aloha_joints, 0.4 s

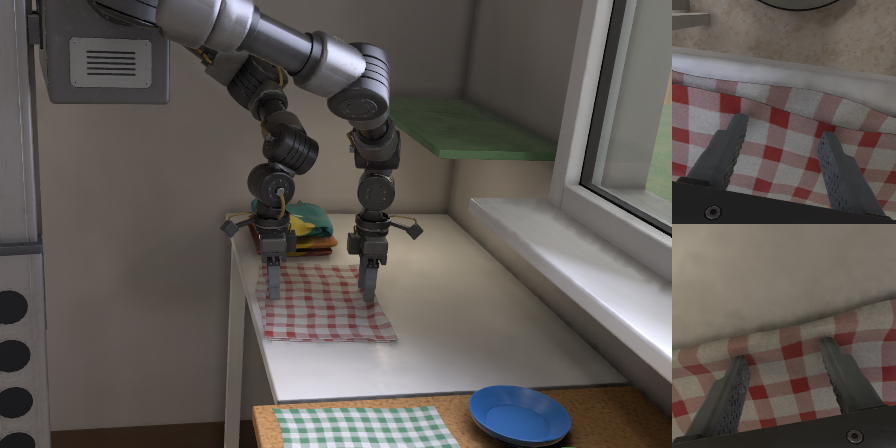R joints 72 -1 -127 56 -50 4 -11, 542 -92 765, 0 0 -100, -25 -97 0, 56. L joints 58 -7 -108 78 -68 -33 160, 363 -44 765, 8 -2 -100, 25 97 0, 56. Torso joints 847. Base. Camera -91 -1375 1386, 38 87 -32, 93 -37 8
[1.010, -0.128, -1.893, 1.370, -1.186, -0.570, 2.797, 0.51, 1.261, -0.016, -2.222, 0.975, -0.871, 0.072, -0.192, 0.51, 0.847, 0.000, 0.000, 0.000]

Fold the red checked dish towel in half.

[1.002, -0.136, -1.925, 1.331, -1.138, -0.556, 2.765, 0.51, 1.229, -0.034, -2.236, 0.911, -0.853, 0.089, -0.217, 0.51, 0.846, 0.000, 0.000, -0.001]
